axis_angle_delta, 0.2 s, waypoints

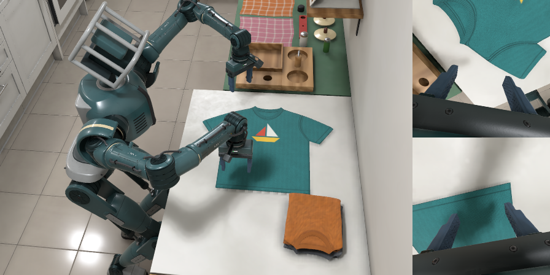R 480 -154 895, 1 0 -100, -100 0 -1, 78. L 456 241 945, 0 0 -100, -69 -72 0, 78. Base. Camera 603 -1290 2177, -14 70 -70, 99 14 -5

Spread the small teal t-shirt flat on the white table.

right position: 0.0 0.0 -0.9; rotation: 0.59 -0.42 -0.68 0.1; gripper: 7.3
left position: 0.4 0.0 -1.9; rotation: 0.00 0.00 -1.00 8.5; gripper: 7.3
base: 0.0 0.0 0.0
